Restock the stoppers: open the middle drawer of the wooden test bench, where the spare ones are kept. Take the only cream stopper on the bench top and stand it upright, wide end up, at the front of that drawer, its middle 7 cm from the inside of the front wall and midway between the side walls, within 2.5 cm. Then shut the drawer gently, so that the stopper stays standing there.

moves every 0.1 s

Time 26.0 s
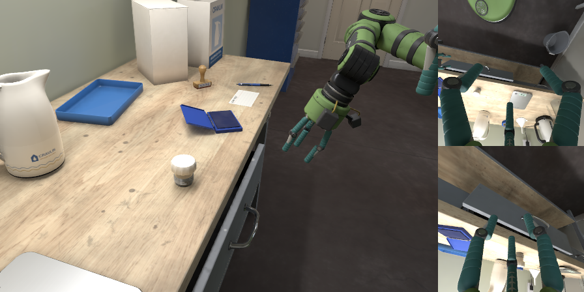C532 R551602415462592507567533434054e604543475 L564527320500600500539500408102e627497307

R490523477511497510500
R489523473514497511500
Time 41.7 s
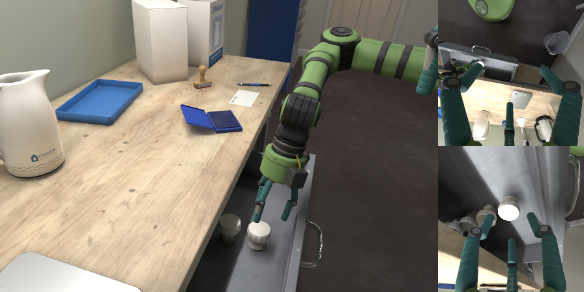C532 R532619382482598490597516480061e574549449 L564527320500600500539500408102e627497307

R543472482520511512494
R555486480519511514500
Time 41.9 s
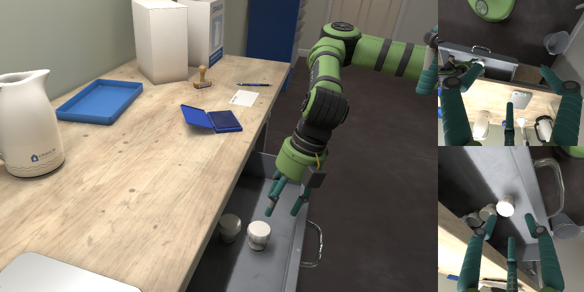C532 R538613380476597502594524476055e572546445 L564527320500600500539500408102e627497307

R561496480519510515497e476488445
R560504481517510516500e476493432
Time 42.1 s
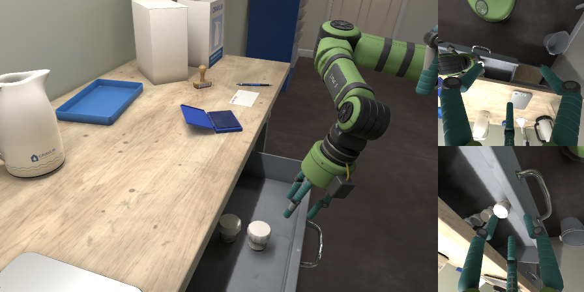C532 R548612376468594513590534474052e568544437 L564527320500600500539500408102e627497307

R553511483516509518500e478499422
R540520486514507520500e483502418
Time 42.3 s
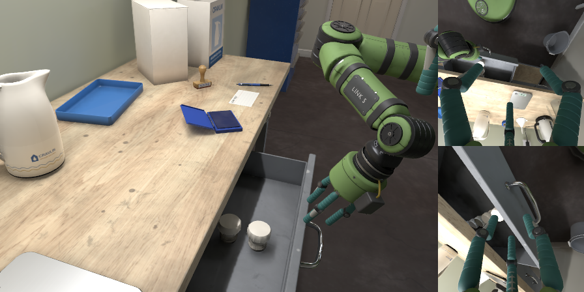C532 R557613374460589523585545474052e564543426 L564527320500600500539500408102e627497307

R527527490512505522500e489510420
R514534493510503523500e495521427
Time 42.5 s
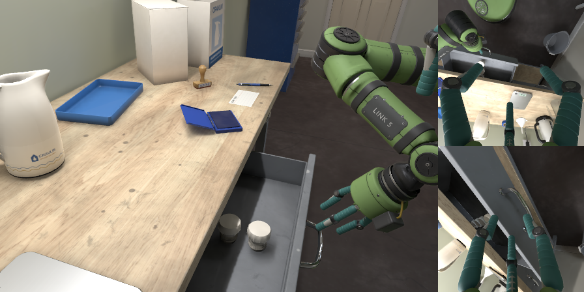C532 R562617372451582531579557475052e562544413 L564527320500600500539500408102e627497307

R505538496508501523500e500527435
R497538499507500520500e503524445
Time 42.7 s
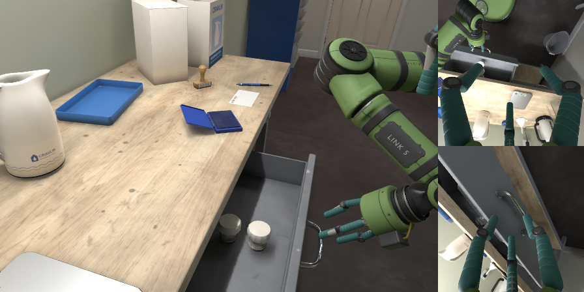C532 R564622371442573536570567477052e562549401 L564527320500600500539500408102e627497307

R491535503505500517500e506523459
R487529506504500513500
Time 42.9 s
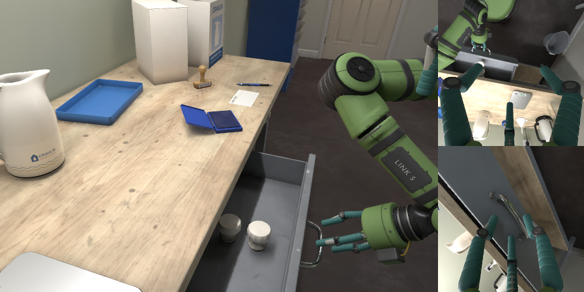C532 R563628371434565538563575480052e563552393 L564527320500600500539500408102e627497307

R486523508503500509500
R488516507
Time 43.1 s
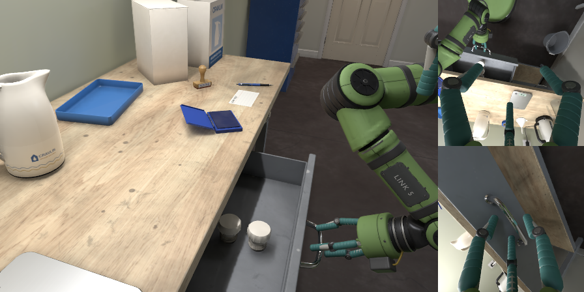C532 R560633372430560539558580481052e563555391 L564527320500600500539500408102e627497307

R492510505501500503460
R495506503500500501460
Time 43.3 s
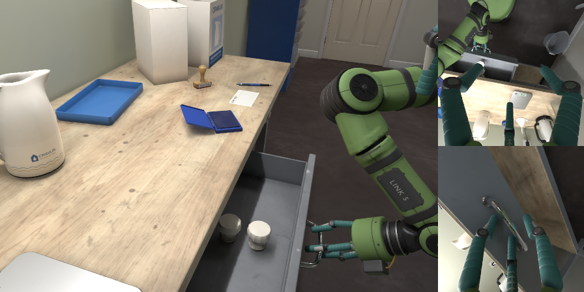C532 R559635373429558540556581482046e564557391 L564527320500600500539500408102e627497307

R498504501500500500460
R498502500500500500474
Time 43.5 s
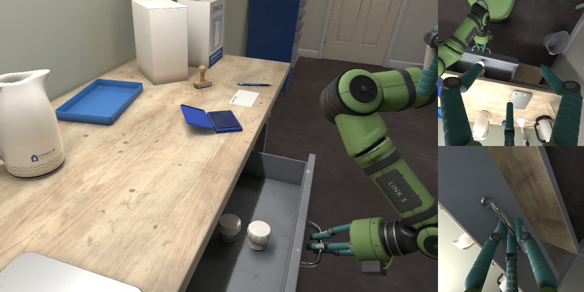C532 R558635373429558540555581482019e564557391 L564527320500600500539500408102e627497307

hold
hold
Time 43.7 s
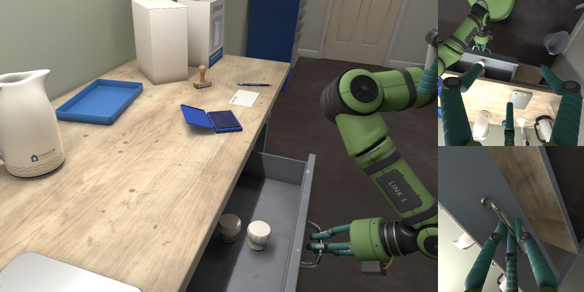C532 R558635373429557540555581482019e564557391 L564527320500600500539500408102e627497307

hold
R493502502
R485502505500500501500
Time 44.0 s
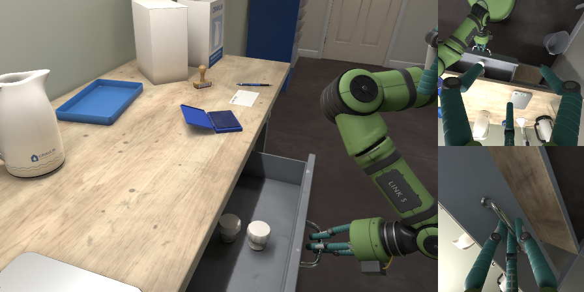C532 R558635374429557540555581482019e564557391 L564527320500600500539500408102e627497307

R473502509500500502500
R461502513501500503500
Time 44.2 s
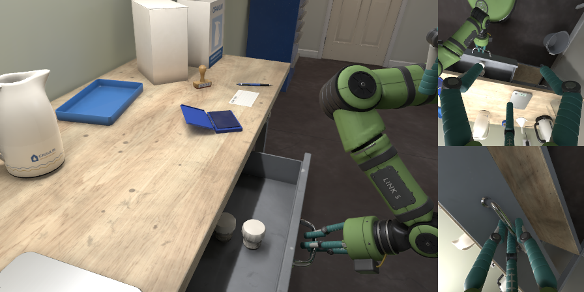C532 R554635375429557540555581482019e563556393 L565527320500600500539500408102e627497307

R450502517501500504500
R442502519502500506500e497500528
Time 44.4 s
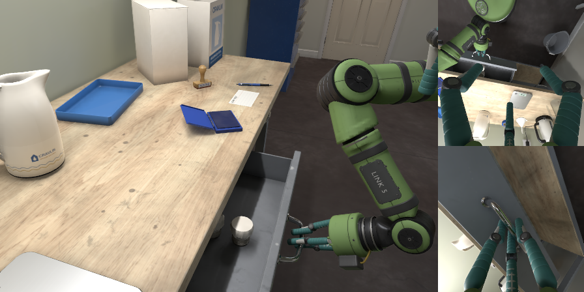C532 R546635377428556540554582483019e562554396 L565527320500600500539500408102e627497307

R437502520502500507500e497508539
R436501521502500507500e499517544
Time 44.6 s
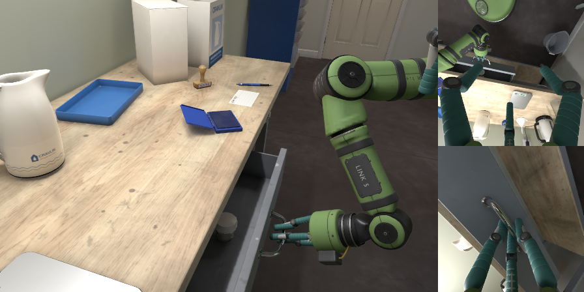C532 R537635381426553541552584483019e562554402 L565527320500600500540500408102e627497307

R435501521502500507500e502523544 Le499502501
R436501520502500507500e504524539
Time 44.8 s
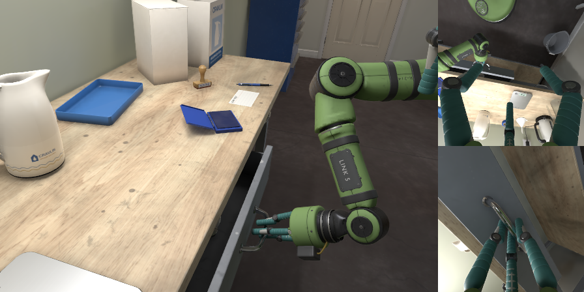C532 R527635384425551541549586484019e562558409 L565527320500600500539500408102e627498307

R440501519e506526534
R447501516501500505500e505519523
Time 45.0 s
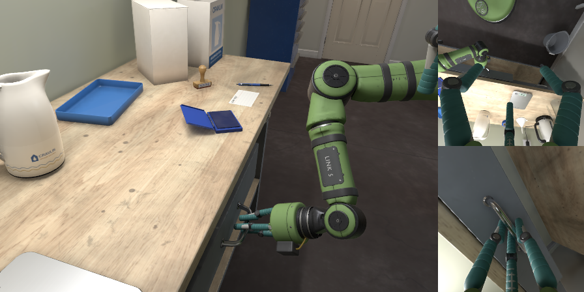C532 R518635387423549542547587485019e562561415 L564527320500600500539500408102e627497307

R457501513
R465502510
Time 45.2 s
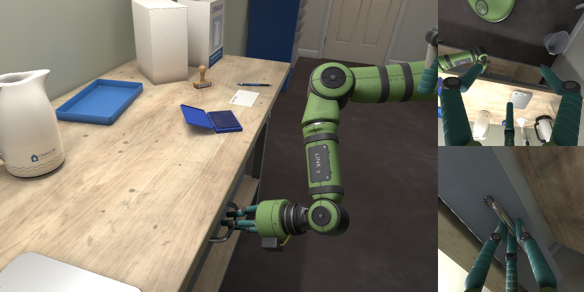C532 R511635389423548542546588485019e563563418 L564527320500600500540500408102e627497307

R474502507
R481502505
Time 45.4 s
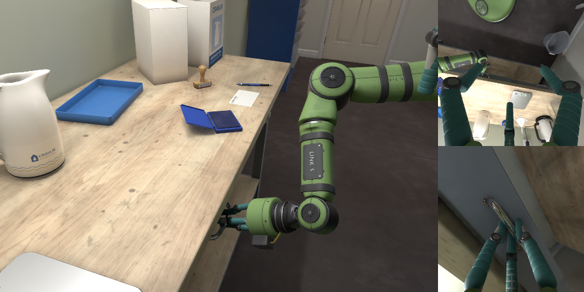C532 R507635391422547542545588485019e563563419 L564527320500600500539500408102e627497307

R487502503
R491502501
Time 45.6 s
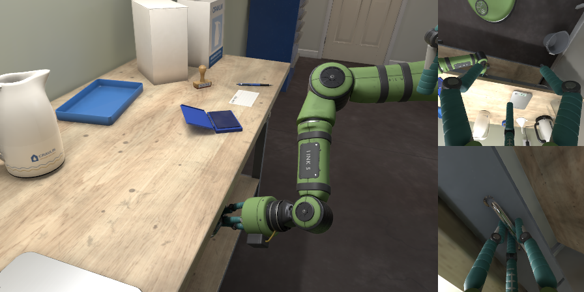C532 R505635391422547542545588485019e563564419 L564527320500600500539500408102e627497307

R494502500
R495502500
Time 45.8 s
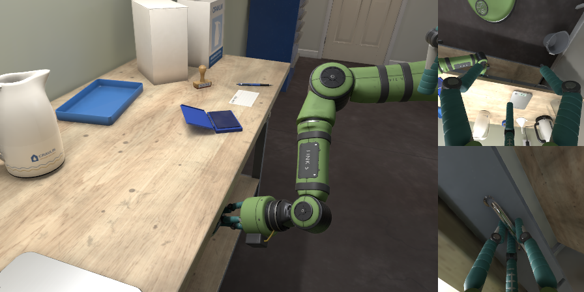C532 R505635391422547542545588485019e563564419 L565527320500600500539500408102e627497307

hold
hold
hold
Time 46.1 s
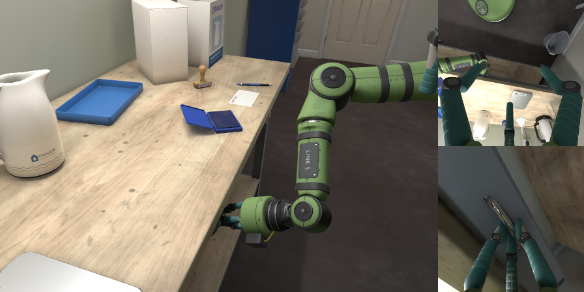C532 R505635391422547542545588485019e563564419 L565527320500600500539500408102e627497307

R497501499500500501531
R498501499
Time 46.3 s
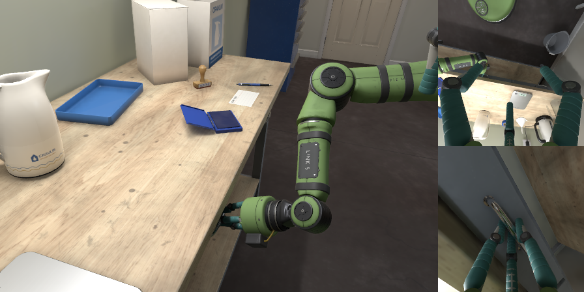C532 R504635391422547542545588485026e563564419 L564527320500600500539500408102e627497307

R499501499
hold
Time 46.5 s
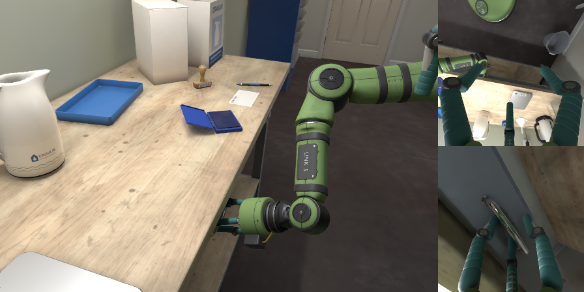C532 R504635391422547542545588485050e563564419 L564527320500600500539500408102e627497307

hold
hold
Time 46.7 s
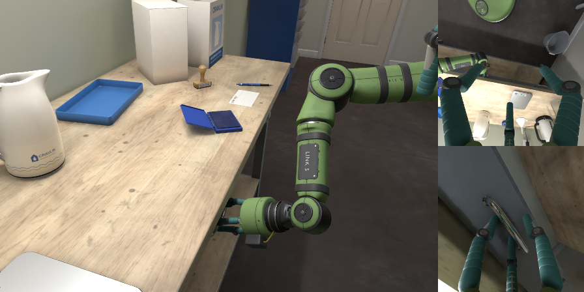C532 R504635391422546542544588485050e563564419 L564527320500600500539500408102e627497307

hold
hold
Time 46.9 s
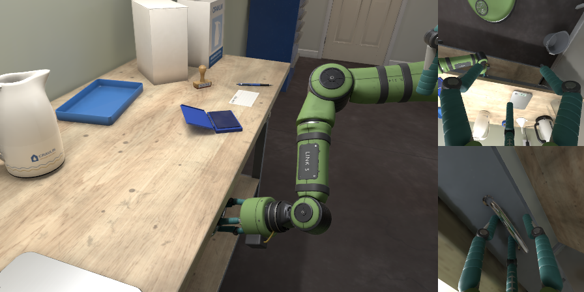C532 R504635391422546542544588485050e563564419 L564527320500600500539500408102e627497307

hold
hold
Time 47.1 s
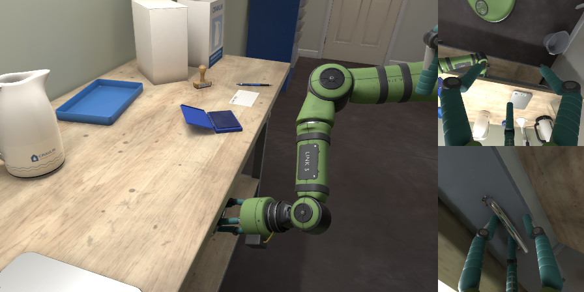C532 R504635391422546542544588485050e563564419 L564527320500600500539500408102e627497307

R505495497
R512490493500500500506
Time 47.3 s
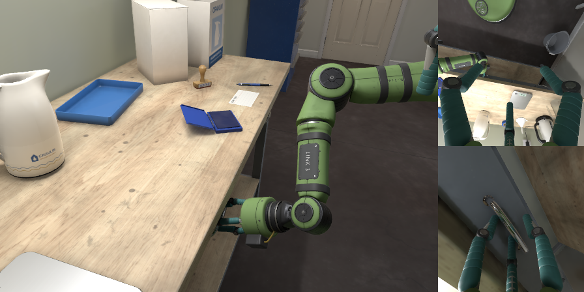C532 R505635391422546542545588485050e563564419 L564527320500600500539500408102e627497307

R524486488
R535484485500500500514
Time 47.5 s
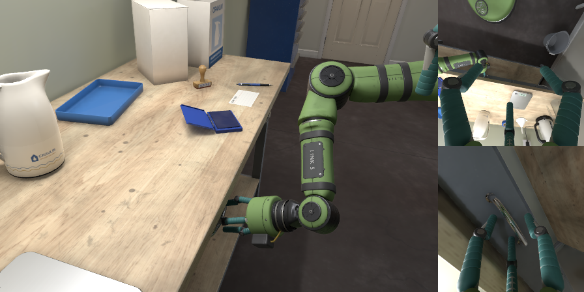C532 R509632389422546542545588485059e563563419 L564527320500600500539500408102e627497307

R543488483
R545493483500500500505e499501491
